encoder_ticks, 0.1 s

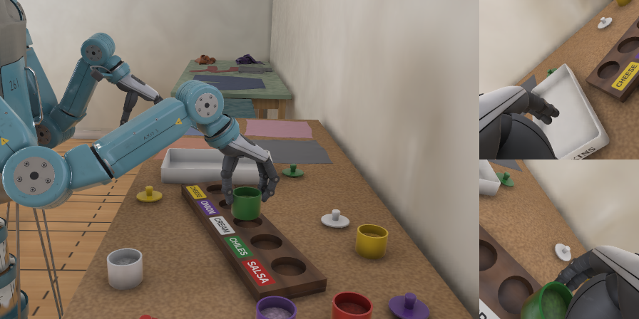R joints 39 23 -14 90 30 -81 2, 581 -261 103, -1 1 -100, 97 23 0, 51, tips 15 13 124, 21 79 125, 4 80 125. L joints 19 -2 -27 136 -13 -115 19, 395 111 148, 0 0 -100, -100 0 0, 96, tips 15 12 123, 21 -106 124, 4 -106 125. Torso joints 358. Base. Camera 389 -1071 458, 20 93 -32, 98 -20 3
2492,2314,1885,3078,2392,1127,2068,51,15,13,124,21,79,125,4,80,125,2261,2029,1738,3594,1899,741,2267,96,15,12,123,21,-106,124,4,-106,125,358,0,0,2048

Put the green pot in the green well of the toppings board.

2513,2324,1897,3018,2393,1156,2051,36,16,27,123,21,71,124,4,75,124,2261,2029,1738,3594,1899,740,2267,96,15,12,123,21,-106,124,4,-106,125,358,0,0,2048
